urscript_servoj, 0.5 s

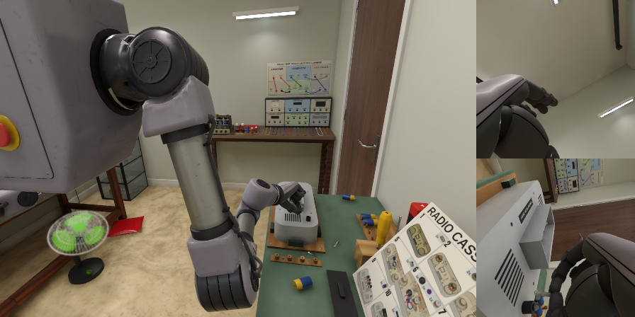R joints -16 14 100 -49 -47 26, 412 -468 129, 10 -72 -69, 97 -8 22, 0, tips 16 39 108, 21 50 110, 5 45 64, -12 42 57, -28 39 52. L joints -52 10 140 10 30 0, 311 270 381, 98 -14 -16, -17 -4 -98, 96, tips 15 12 123, 26 -105 124, 5 -106 125, -16 -106 122, -40 -102 103. Torso joints 587. Base. Camera -321 -391 590, 92 17 -35, 17 -98 -4
servoj([-0.2827, 0.2477, 1.7421, -0.8522, -0.8178, 0.4564]) # right
rq_move(255) # right
set_thumb([0.016, 0.039, 0.108]) # right
set_index([0.021, 0.050, 0.110]) # right
set_middle([0.005, 0.045, 0.064]) # right
set_ring([-0.012, 0.042, 0.057]) # right
set_little([-0.028, 0.039, 0.052]) # right
servoj([-0.9062, 0.1701, 2.4440, 0.1716, 0.5206, 0.0009]) # left
rq_move(0) # left
set_thumb([0.015, 0.012, 0.123]) # left
set_index([0.026, -0.105, 0.124]) # left
set_middle([0.005, -0.106, 0.125]) # left
set_ring([-0.016, -0.106, 0.122]) # left
set_little([-0.040, -0.102, 0.103]) # left
set_torso([0.587])
set_base([0.000, 0.000, 0.0000])

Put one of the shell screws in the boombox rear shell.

servoj([-0.1343, 0.0568, 1.5224, -1.4780, -0.7618, 0.5743]) # right
set_thumb([0.017, 0.042, 0.106]) # right
set_index([0.021, 0.047, 0.108]) # right
set_ring([-0.011, 0.041, 0.058]) # right
set_little([-0.027, 0.039, 0.052]) # right
servoj([-0.9069, 0.1723, 2.4432, 0.1703, 0.5218, 0.0032]) # left
